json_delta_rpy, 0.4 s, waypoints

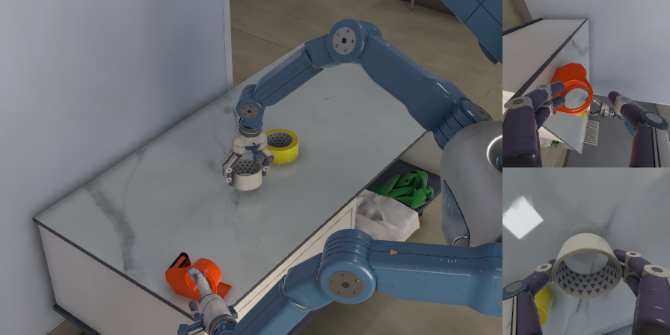R 504 -609 51, 8 -8 -99, 96 26 6, 77, tips 0 -48 145, 12 46 147, -12 47 147. L 656 -151 104, 31 -93 -20, 7 -19 98, 64, tips 0 41 145, 12 -39 146, -12 -39 146. Camera 640 1105 1361, -7 -80 -60, -99 10 -2

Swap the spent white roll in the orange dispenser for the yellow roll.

{"right": {"position": {"x": -4.4, "y": -16.8, "z": -23.4}, "rotation": {"roll": -4.7, "pitch": 2.7, "yaw": 0.1}, "grip": 0.50, "thumb": {"thumb_x": 0.0, "thumb_y": 34.1, "thumb_z": -6.5}, "index": {"index_x": 0.0, "index_y": -30.7, "index_z": -5.4}, "middle": {"middle_x": 0.0, "middle_y": -32.0, "middle_z": -5.3}}, "left": {"position": {"x": 0.1, "y": 0.0, "z": 0.0}, "rotation": {"roll": 0.0, "pitch": 0.2, "yaw": -0.1}, "grip": 0.51, "thumb": {"thumb_x": 0.0, "thumb_y": 0.3, "thumb_z": 0.4}, "index": {"index_x": 0.0, "index_y": -0.3, "index_z": 0.0}, "middle": {"middle_x": 0.0, "middle_y": -0.3, "middle_z": 0.0}}}
